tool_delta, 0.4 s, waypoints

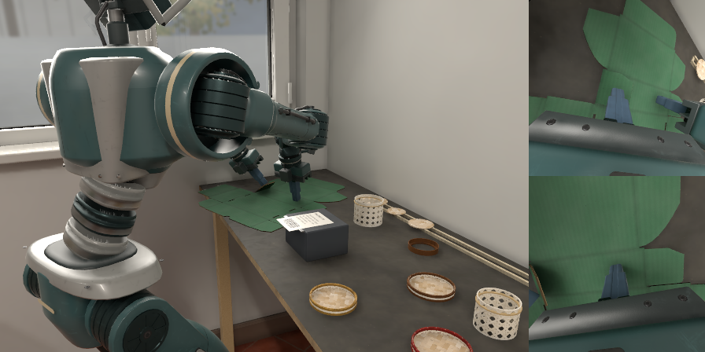R 92 437 1228, 14 98 17, 76 0 -65, 0. L -16 412 1318, 56 81 17, 67 -32 -67, 0. Base. Camera 454, -1 29 96, 100 2 0

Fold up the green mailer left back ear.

R499531485500498502501 L485505526499500499501 B500500500
